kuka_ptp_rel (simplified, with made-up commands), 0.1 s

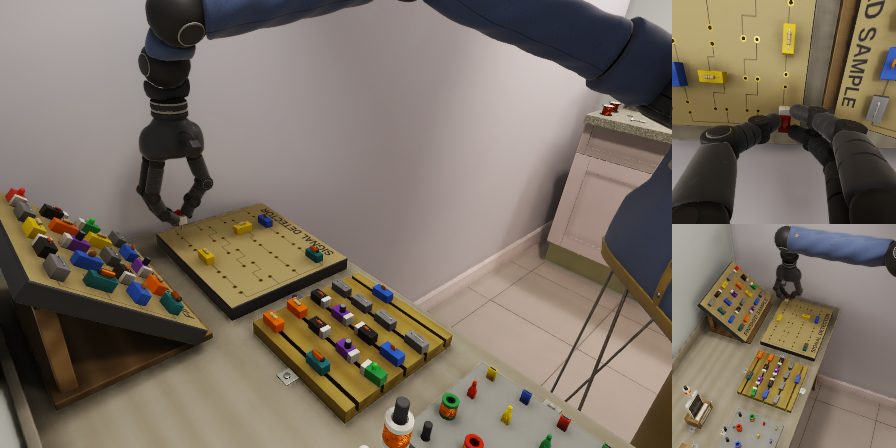R joints 110 7 -127 58 -69 35 94, 999 -70 866, 1 2 -100, 69 73 2, 9, tips 0 -15 175, 15 16 177, -15 16 178. Torso joints 524. Base. Camera 667 663 1261, 4 -88 -47, -99 -8 7

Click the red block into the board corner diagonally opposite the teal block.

PTP_REL {A1 -0.27, A2 0.07, A3 0.04, A4 -0.02, A5 0.14, A6 -0.24, A7 0.01}
GRIP(0.0)
